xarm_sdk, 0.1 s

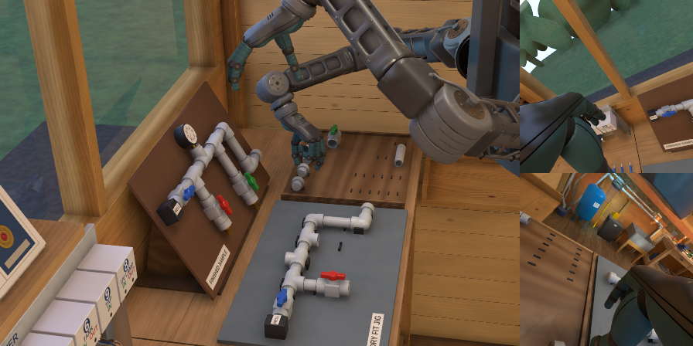R 426 -342 111, 7 9 -99, -78 62 0, 28, tips 15 17 125, 15 76 125, 7 44 74, -10 40 66. L 565 143 554, 0 0 -100, -100 0 0, 96, tips 15 12 123, 21 -106 124, 4 -106 125, -13 -107 122. Base. Camera 686 1536 1107, -6 -88 -47, -99 10 -5
right.set_servo_cartesian([426.0, -341.7, 110.8, 179.9, 6.6, -128.3])
right.set_gripper_position(249)
right.move_thumb(14.9, 16.9, 124.6)
right.move_index(15.2, 76.3, 125.5)
right.move_middle(6.7, 43.9, 73.9)
right.move_ring(-10.0, 40.3, 65.9)
left.set_servo_cartesian([564.9, 143.1, 553.5, 180.0, 0.0, -90.0])
left.set_gripper_position(850)
left.move_thumb(15.1, 12.0, 123.1)
left.move_index(21.1, -105.6, 124.2)
left.move_middle(4.0, -106.2, 125.3)
left.move_ring(-12.6, -106.9, 121.5)
base.move(0.0, 0.0, 0.0)

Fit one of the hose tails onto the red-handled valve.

right.set_servo_cartesian([425.0, -398.1, 109.3, 180.2, 7.2, -119.3])
right.set_gripper_position(245)
right.move_thumb(14.8, 17.0, 124.6)
right.move_index(15.2, 76.2, 125.5)
right.move_middle(6.7, 43.9, 74.1)
right.move_ring(-10.0, 40.2, 65.8)
left.set_servo_cartesian([564.6, 142.9, 553.5, 180.0, 0.0, -90.0])
base.move(0.1, 0.1, 0.0)
